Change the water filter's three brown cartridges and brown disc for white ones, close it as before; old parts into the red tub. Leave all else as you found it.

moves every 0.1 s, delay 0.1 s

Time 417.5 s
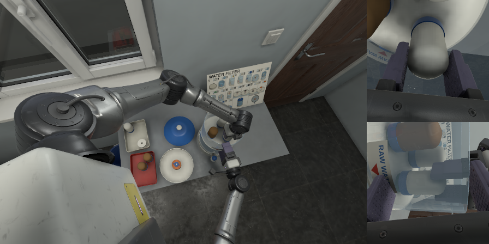C569 R550698292477517596496402517094e523657183 L561700310500600500600500509046e488625333 E560569

L500499500500556500500
L500499500501557500500
L500499500501557500500
L500499500500557500500
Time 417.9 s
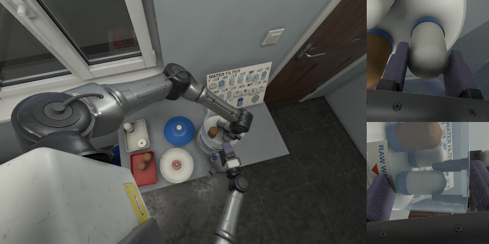C569 R550698292477517596496402517094e523657183 L561700310500600500573500432046e491620335 E560569

L500499500500557500500
L500499500500557500500
L500499500500553500500e507489503
L500499500500534500500
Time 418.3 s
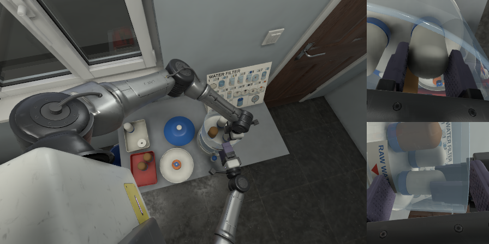C569 R550698292477517596496402517094e523657183 L561700310500600500498500400046e494616336 E560569

L500499500500513500500
hold
hold
L500499500500500500510
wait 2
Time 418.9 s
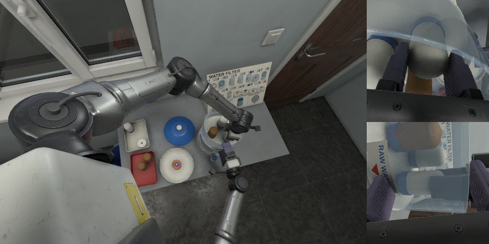C569 R550698292477517596496402517094e523657183 L561700310500600500477500403046e495614337 E560569

hold
hold
hold
L499501499500496500500
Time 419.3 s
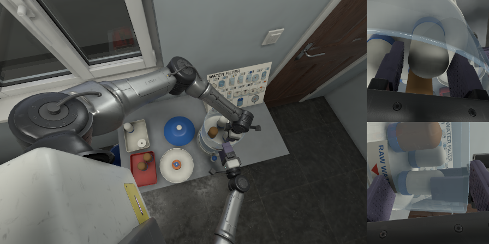C569 R550698292477517596496402517094e523657183 L561700310500600500477500403056e495614337 E560569

L499501499500475500500
L499500499500452500500
L499501499500442500500
L499501500500440500500
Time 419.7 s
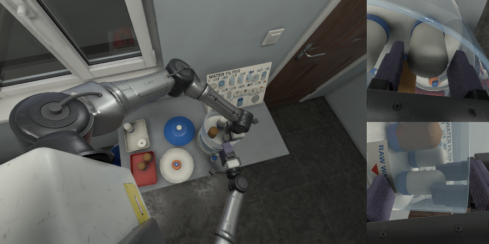C569 R550698292477517596496402517094e523657183 L561700310500600500524500403056e494616336 E560569

L499501500500439500500e495509497
L499500500500439500500
L499500499500440500500
L499501500500440500500
